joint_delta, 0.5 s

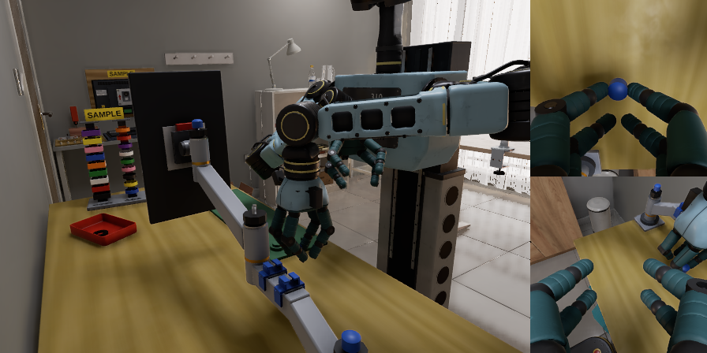R joints 51 6 -68 132 29 -82 126, 310 174 985, 36 75 -56, 90 -44 0, 48, tips 19 -32 131, 19 32 131, -19 32 131, -19 -32 131. L joints 100 51 -102 105 -85 84 -129, 470 204 886, 1 0 -100, -100 4 -1, 16, tips 18 15 131, 19 -17 131, -19 -10 129, -19 11 129. Torso joints 615. Base. Camera 794 665 1180, -47 -84 -27, -87 49 -4

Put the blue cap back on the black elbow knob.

R501499501500500500500501t500500500i500500500m500500500r500500500 L594439569335586644515485t500494498i500511496m500504498r500496498 B500500500
